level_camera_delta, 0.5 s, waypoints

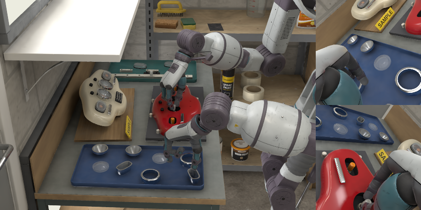R 55 856 1585, 3 100 2, -74 4 -67, 0, tips 22 44 153, 25 72 155, 9 55 78. L 68 857 1205, 1 100 0, 88 -1 -48, 41, tips 22 -16 153, 21 -100 155, 8 -54 93. Base. Camera 925, 0 48 88, 100 1 0

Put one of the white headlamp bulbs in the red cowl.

R500505500t501509497i501490497m500500500 L500500500500500501501t499501500i500500500m500500500 B500500500
